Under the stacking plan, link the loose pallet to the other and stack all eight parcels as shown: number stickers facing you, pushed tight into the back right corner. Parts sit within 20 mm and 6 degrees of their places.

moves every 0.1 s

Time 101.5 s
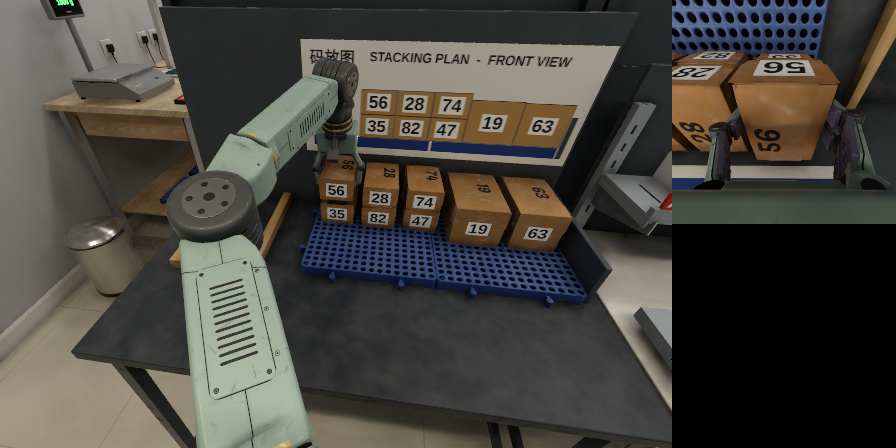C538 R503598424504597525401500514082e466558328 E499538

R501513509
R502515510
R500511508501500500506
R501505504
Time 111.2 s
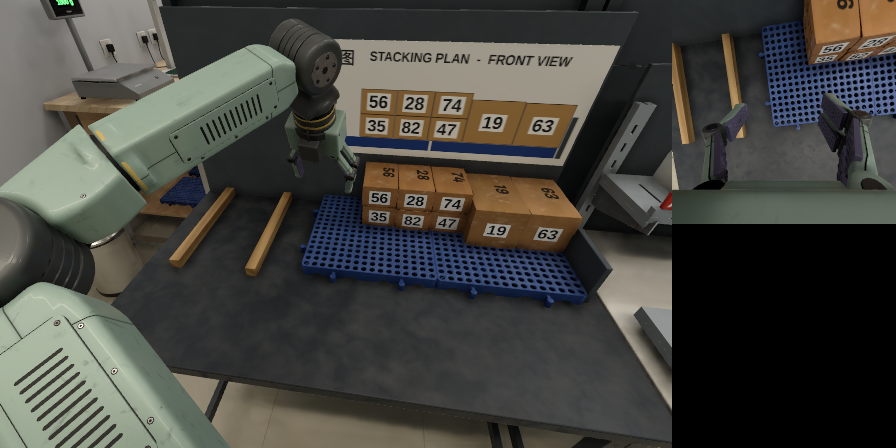C538 R495576387506591542596506473090e434547297 E499538

done
